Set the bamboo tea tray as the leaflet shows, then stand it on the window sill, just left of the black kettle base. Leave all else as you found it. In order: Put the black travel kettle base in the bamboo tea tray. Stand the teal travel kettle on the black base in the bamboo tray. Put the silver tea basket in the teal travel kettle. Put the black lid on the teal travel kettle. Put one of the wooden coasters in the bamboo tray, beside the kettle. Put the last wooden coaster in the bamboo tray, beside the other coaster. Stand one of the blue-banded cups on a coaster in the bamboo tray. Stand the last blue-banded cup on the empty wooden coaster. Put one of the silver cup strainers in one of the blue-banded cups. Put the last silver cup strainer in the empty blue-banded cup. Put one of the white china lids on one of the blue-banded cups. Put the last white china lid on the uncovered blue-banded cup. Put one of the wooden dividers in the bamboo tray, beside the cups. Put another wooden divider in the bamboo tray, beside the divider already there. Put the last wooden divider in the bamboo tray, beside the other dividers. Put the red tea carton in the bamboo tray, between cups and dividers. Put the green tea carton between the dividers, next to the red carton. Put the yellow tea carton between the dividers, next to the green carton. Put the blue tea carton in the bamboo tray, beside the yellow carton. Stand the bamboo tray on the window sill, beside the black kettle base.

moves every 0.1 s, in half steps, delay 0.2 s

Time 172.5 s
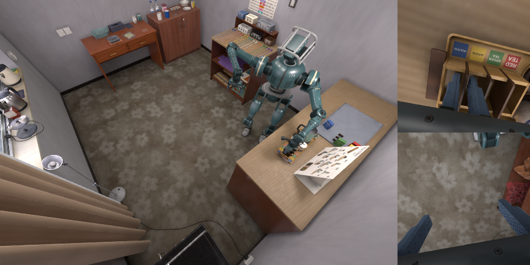C558 R575777540501600500585499448110e570712614 L675814398501600500578499562014e728757450

L565426505500522500540e572466494
L588438505500528500540
L598448506500530500532
L600458508500532500500
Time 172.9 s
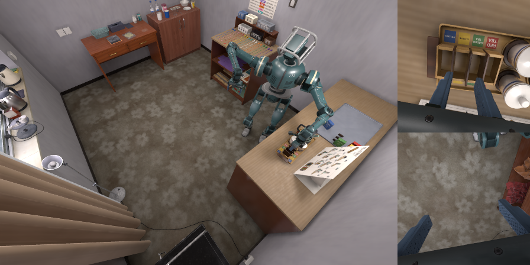C558 R575777540501600500585499448110e570712614 L687798399501600499586500550045e742750449

L602464507500534500500
L604468507500534500500
L606470507502534500500
L608474509502534500500
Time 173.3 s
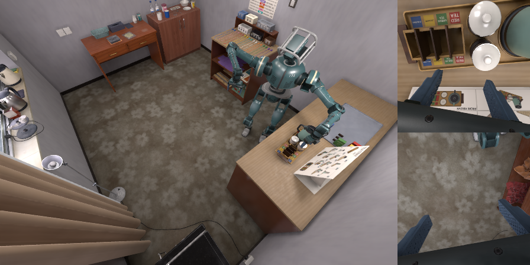C558 R575777540501600500585499448110e570712614 L709790401500600499596500527068e762747453

L608478509500534498500
L608480509500534498500
L606482507500534500500
L606484507500534500500
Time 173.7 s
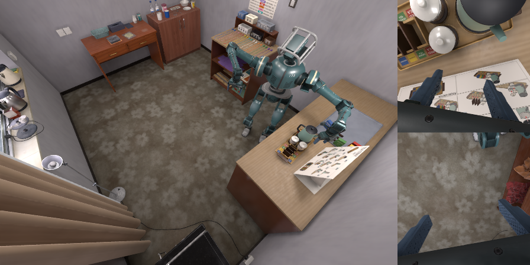C558 R575777540501600499585499448110e570712615 L733784402501600499600499501068e778745461

L608486507500534500500
L608488507500534500500
L608492509500536500500
L610494508500536498500
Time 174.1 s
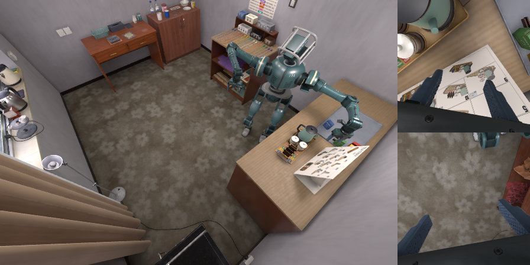C558 R575777540501600499585499448110e570712615 L757781404500600499597500476068e789742470

L608498507500534498500
L608502507500536500500
L610506508500536500500
L610510508500536498500
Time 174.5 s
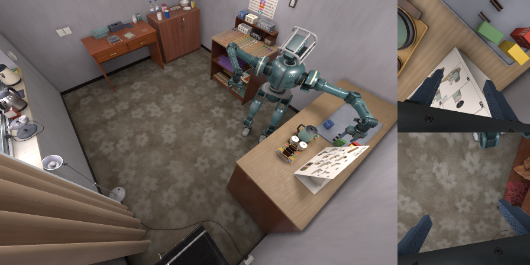C558 R575777540501600500585499448110e570712615 L781780406499600499587500450068e796740478

L606518507500534498500
L602528505500534498500
L598538506500532498500
L584550506500526500500
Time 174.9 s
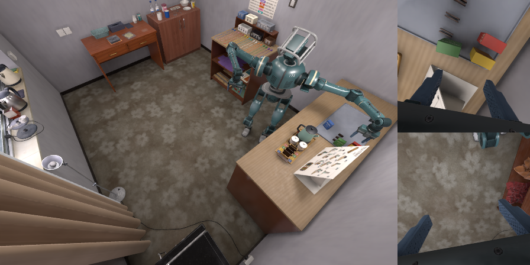C558 R575777540501600499585499448110e570712615 L805784408500600500571500430068e799739482

L563560503500520500500
L536556501498514498500
L514544500
L506524501
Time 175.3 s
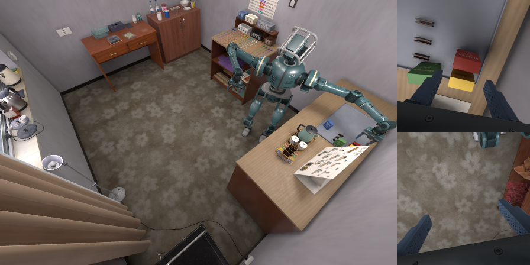C558 R575777540501600500585499448110e570712615 L819796409499600500559500419068e798740481

L502508500
hold
hold
L498516500
L498532502502498500500
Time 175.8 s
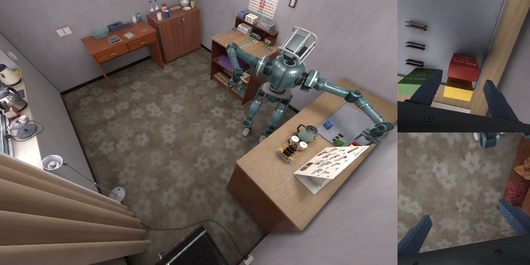C558 R575777540501600500585499448110e570712614 L820799409500600499558500419068e798740481

L500538502
L500538500
L500530500
L500522500
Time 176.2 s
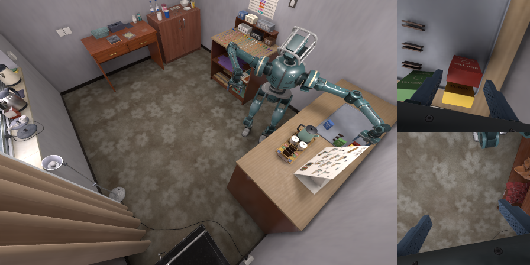C558 R575777540501600500585499448110e570712614 L820805409500600500559500419068e797741480

L500512500
hold
hold
L500500500500500498482
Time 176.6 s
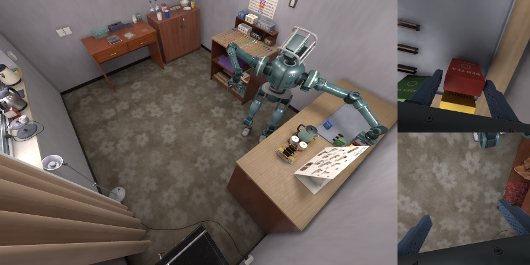C558 R575777540501600500585499448110e570712614 L820810409500600500559500419068e797742480

hold
hold
hold
hold
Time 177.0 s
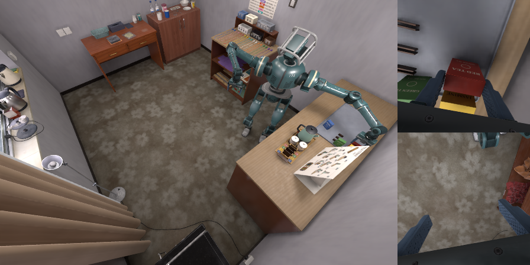C558 R575777540501600500585499448110e570712614 L820810409501600500559499419056e797742480

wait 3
L500474500
L500446500
L500420500
L494406501
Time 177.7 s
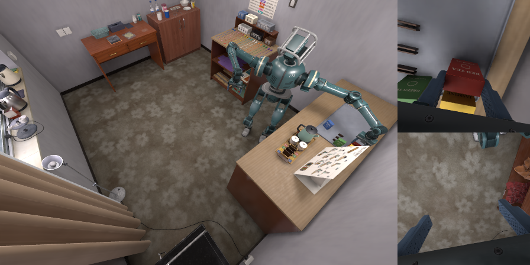C558 R575777540501600500585499448110e570712614 L820806409501600500559499419055e798741481

L468410501
L439422501
L419438500
L409452499
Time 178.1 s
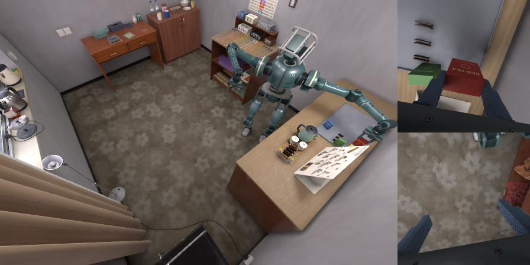C558 R575777540501600500585499448110e570712614 L815787409501600500559499419055e799738483

L403462500
L399468501
L399472501500498502500
L399476501
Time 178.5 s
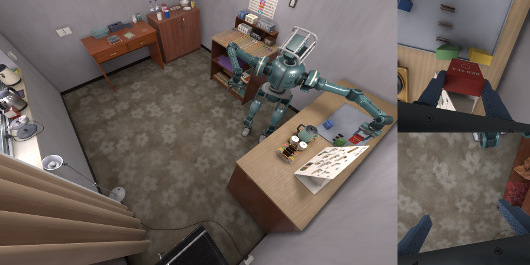C558 R575777540501600500585499448110e570712614 L794777409501600500559499420055e799738482

L397480499
L397482499500500500500
L397486499
L397490499
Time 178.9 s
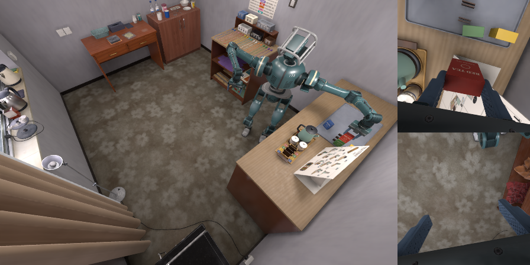C558 R575777540501600500585499448110e570712614 L772772409501600499560499420055e794740475

L397492499e459506457
L397494499500498500500
L395498499
L395502499e448500459
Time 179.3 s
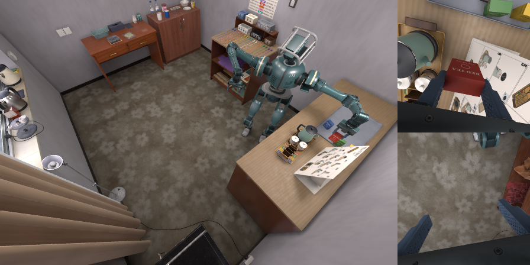C558 R575777540501600500585499448110e570712614 L749769408501600499561499420055e785742466

L395506499e446492461
L395510501e444488464
L397516501e443494468
L401522498500498502500
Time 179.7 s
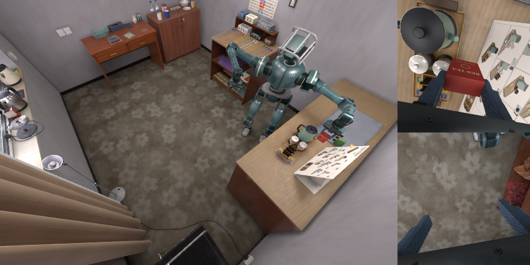C558 R575777540501600500585499448110e570712614 L726770408502600499561498421055e772742458

L403536498
L409546499
L425556499
L445562500
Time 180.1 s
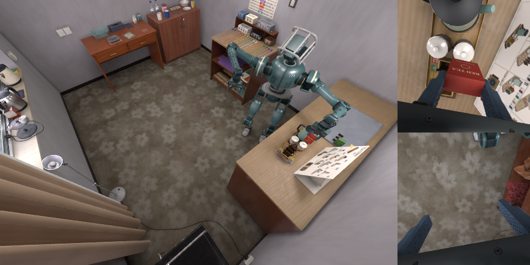C558 R575777540501600500585499448110e570712614 L704777408501600500562499421055e758744452

L468558501
L486546500
L494532499
L498520500
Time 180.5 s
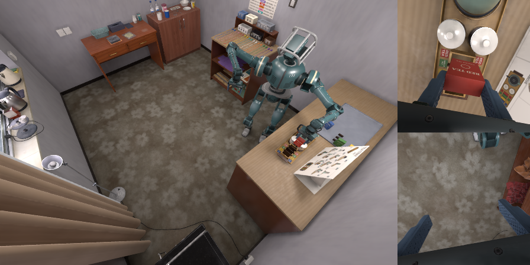C558 R575777540501600500585499448110e570712614 L694789408501600499562499421055e753749451

L500512500
L502506500
L502502500
hold
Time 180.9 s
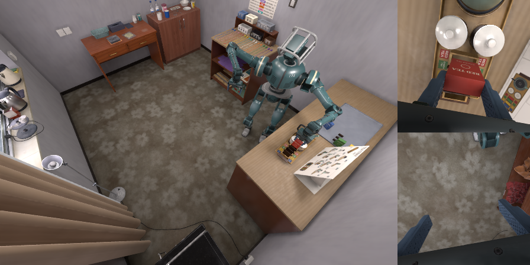C558 R575777540501600500585499448110e570712614 L693793408501600499562499421055e753750451

hold
L496506501
L494510501
L496510501
L500506500
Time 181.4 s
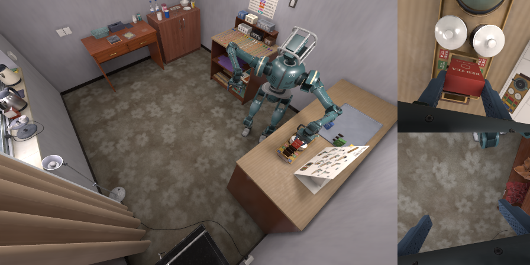C558 R575777540501600500585499448110e570712614 L693795408501600499562499421055e753751451

L500506500
L500506500
L500506500
L500504500
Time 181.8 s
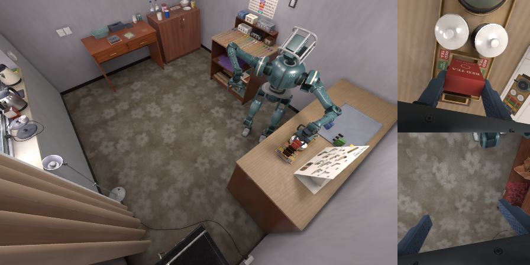C558 R575777540501600500585499448110e570712614 L692796408501600499562499421055e753751451

hold
hold
L500520500
L500538500
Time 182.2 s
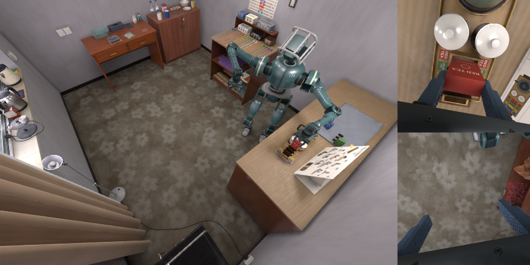C558 R575777540501600500585499448110e570712614 L692797408501600499562499421055e753752451

L500548498
L500548498
L500540500
L500528500
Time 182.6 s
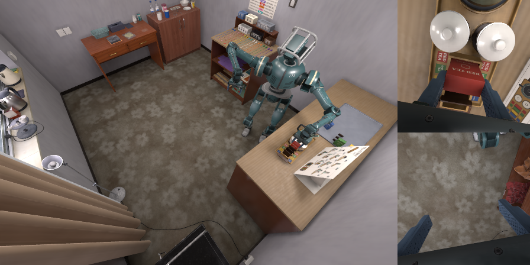C558 R575777540501600500585499448110e570712614 L693805408501600499562499421055e753755451

L500514500
L500504500e500494498
hold
hold
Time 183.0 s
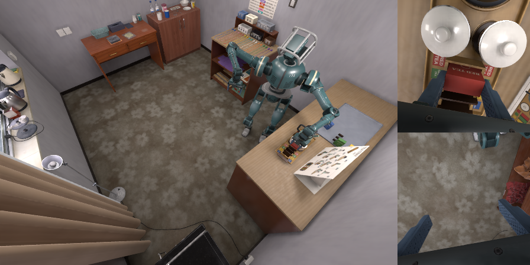C558 R575777540501600499585499448110e570712614 L693810408501600499562499421055e753756452

L500500500
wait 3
L500500500500500500510
L500500500500500500509
hold
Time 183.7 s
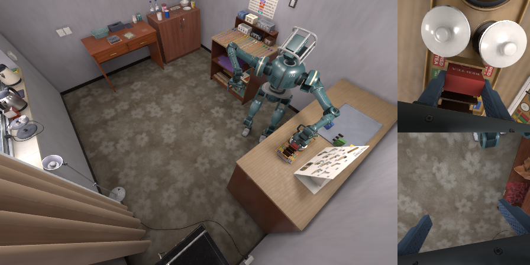C558 R575777540501600500585499448110e570712614 L693810408501600499562499421055e753756452

hold
hold
hold
L500472500
L504442501500498500504
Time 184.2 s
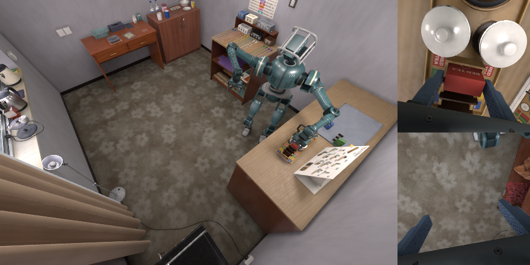C558 R575777540501600500585499448110e570712614 L693810408501600499562499421064e753756452

L518420501
L535414505
L560424507
L580444509500498500500
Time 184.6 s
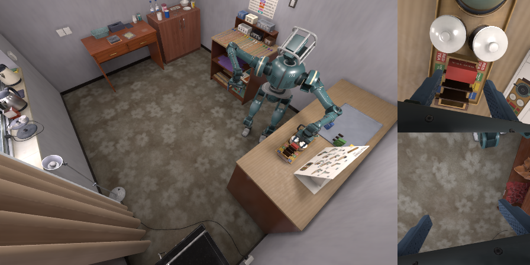C558 R575777540501600500585499448110e570712614 L697794408501600499562499422068e757750452

L592462509500496500500
L598472510502496500500
L603482511502496498500
L603490511500496500500
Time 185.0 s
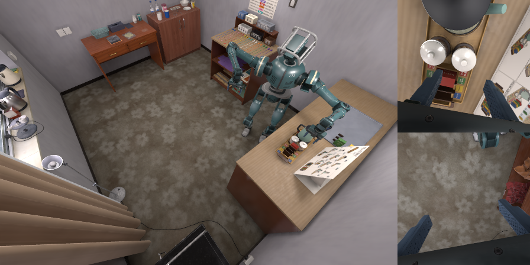C558 R575777540501600500585499448110e570712614 L716784410501600499564499423068e772746458

L600496510500496500500
L603500511502496500500
L603504511502496500500
L601508512500496500500
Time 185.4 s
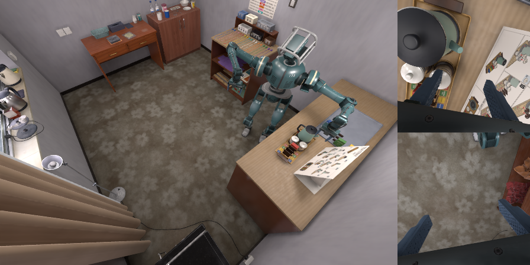C558 R575777540501600500585499448110e570712615 L739783413501600499566499425068e787744468

L602512509500496500500
L600514510500496500500
L602518509500496500500
L600522510500496500500
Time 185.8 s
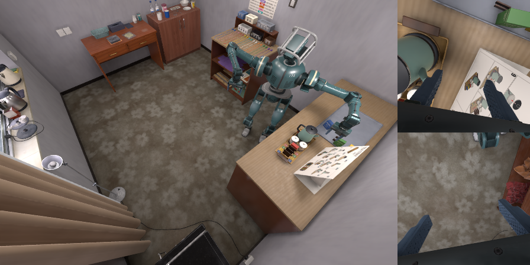C558 R575777540501600499585499448110e570712615 L761785415500600500569499427068e798739480

L598526510
L594532511500496500500e522490537
L584536508
L570538506500498500500
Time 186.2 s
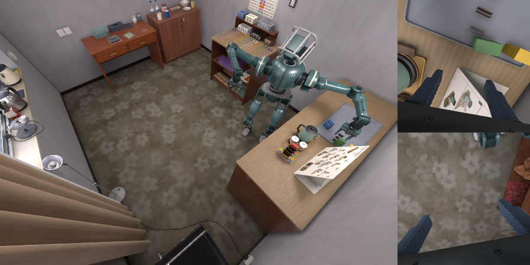C558 R575777540501600499585499448110e570712615 L783791418500600500571500429068e803736490

L547538505500498498500
L527532502500498498500
L512520500
hold
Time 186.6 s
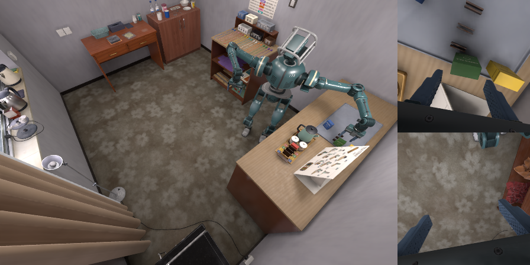C558 R575777540501600499585499448110e570712615 L794799419501600500572500430068e805735493

hold
hold
hold
L496514499500502502500
L496530499500504502500
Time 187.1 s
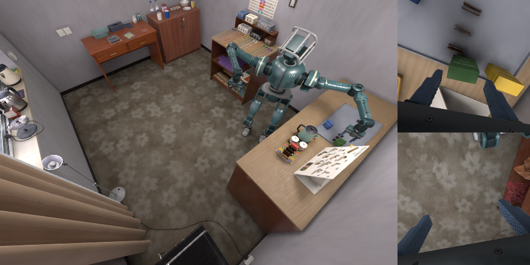C558 R575777540501600500585499448110e570712614 L795800419501600500572499430068e805735493

L498538498502502502500
L500536498
L500530500
L498520500
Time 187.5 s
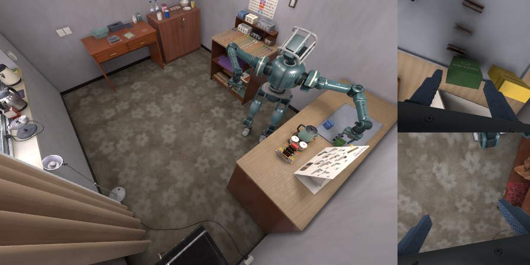C558 R575777540501600500585499448110e570712614 L794807419499600501571501429068e804736491

L500510500
hold
hold
L500498500498500500482
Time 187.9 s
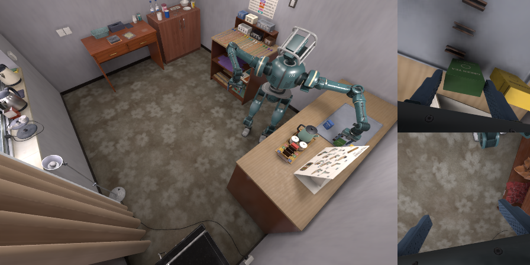C558 R575777540501600500585499448110e570712614 L794810419499600501570501429068e803736490

hold
L500500500500500500500
hold
hold
hold
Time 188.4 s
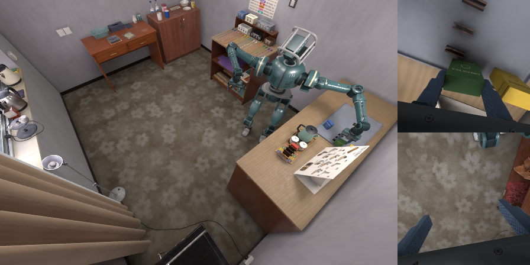C558 R575777540501600500585499448110e570712614 L794810419499600500571501429056e804736491

L498476500
L494448499
L475426498500502500500
L453420495
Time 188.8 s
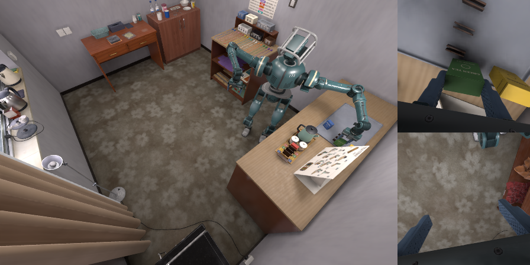C558 R575777540501600500585499448110e570712614 L794804418499600500570501429055e804735491

L432428490
L417440484502502500500
L408452481500504498500
L404462480500504498500
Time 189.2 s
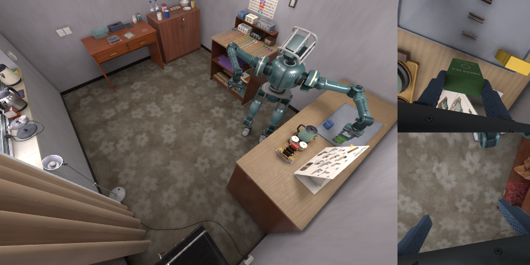C558 R575777540501600500585499448110e570712614 L780788416499600501570501428055e802737487

L402468478500504500500
L400474476
L400480476500502500500
L398482476500504500500e445508441
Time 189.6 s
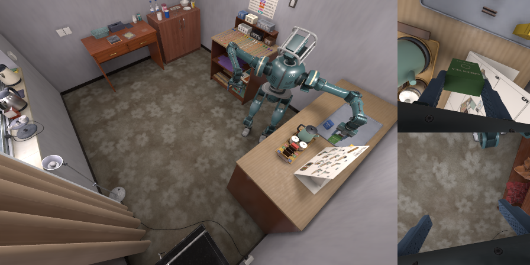C558 R575777540501600500585499448110e570712614 L758781411500600500568500426055e794741475

L398486478500504500500
L396488479500504500500
L394494481
L394496483498502500500
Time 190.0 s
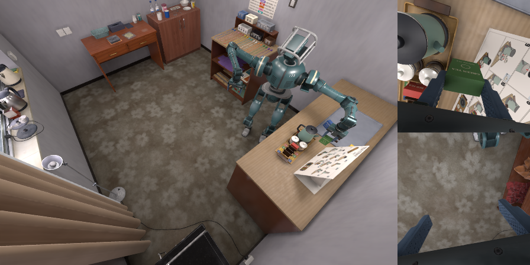C558 R575777540501600500585499448110e570712614 L735778406500600500566500425055e780743462

L397500485498504500500
L395502489
L394508493500504500500
L396514497
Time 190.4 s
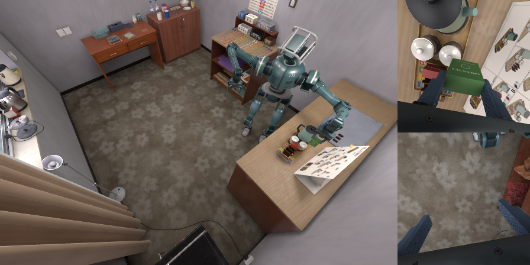C558 R575777540501600500585499448110e570712614 L712778403501600500564500423055e763744453

L405520500498502500500
L418524504498502500500
L440530505500502500500
L464532503e477506497
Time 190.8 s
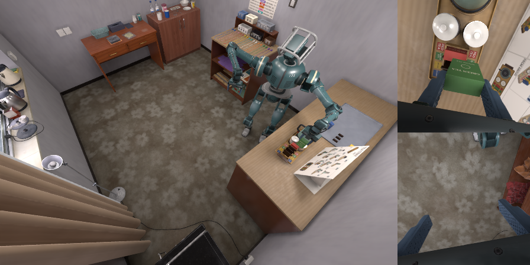C558 R575777540501600500585499448110e570712614 L691782403501600499562499422055e747746449

L486528500
L496518501
L500512502
L500508500
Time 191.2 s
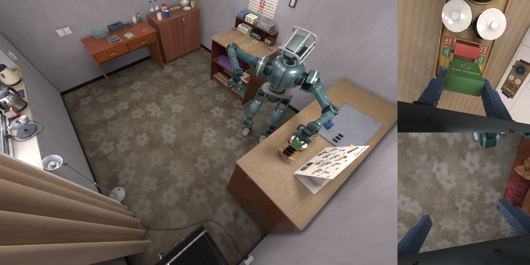C558 R575777540501600500585499448110e570712614 L686788403501600500562499422055e744747449

hold
hold
hold
L500504500
L500510500498500502500
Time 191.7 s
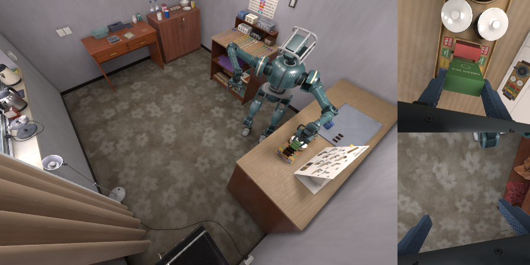C558 R575777540501600500585499448110e570712614 L686789403501600500562499422055e744748449

L500516500
L500518500
L500520500
L500518500
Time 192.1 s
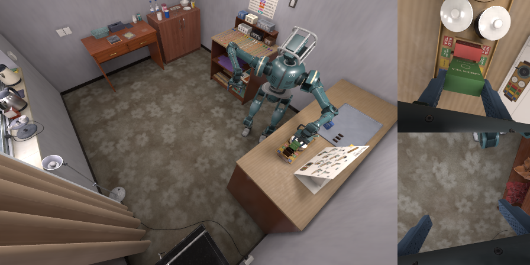C558 R575777540501600500585499448110e570712614 L686792403500600499562499422055e745750449

L500512500
L500510500
L500508500
L500508500
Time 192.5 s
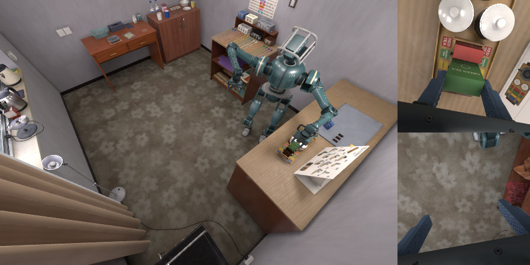C558 R575777540501600500585499448110e570712614 L686795403500600499562499422055e745751449

hold
hold
hold
hold
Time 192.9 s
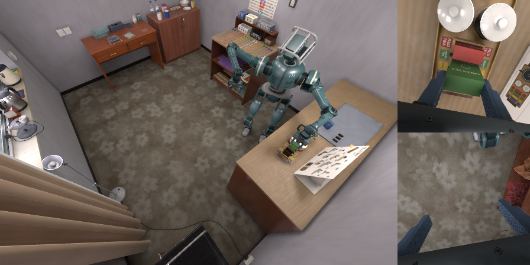C558 R575777540501600500585499448110e570712614 L686796403500600499562499422055e745751449

L500518500
L500538500
L500550500
L500548500
L500540500
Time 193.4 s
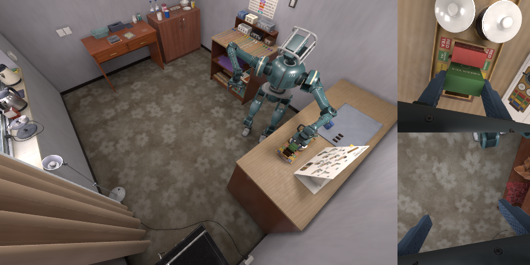C558 R575777540501600500585499448110e570712614 L686803403500600499562499422055e745754450

L500528500
L500514500
hold
hold
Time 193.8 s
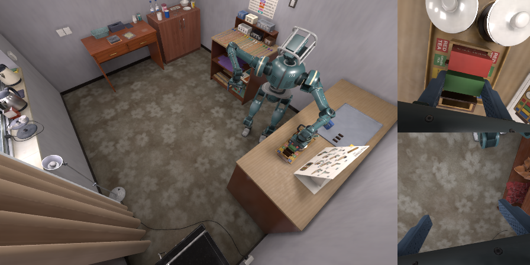C558 R575777540501600500585499448110e570712614 L686809403500600499562499422055e745757450

hold
L500500500
L500500500500500500510
L500500500500500500509
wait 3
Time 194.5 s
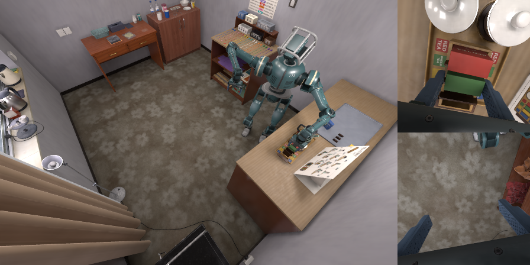C558 R575777540501600500585499448110e570712614 L686809403500600499562499422064e745757450

hold
L500470500
L506440501500500500504
L531426508e534464499
L561430513e557470506
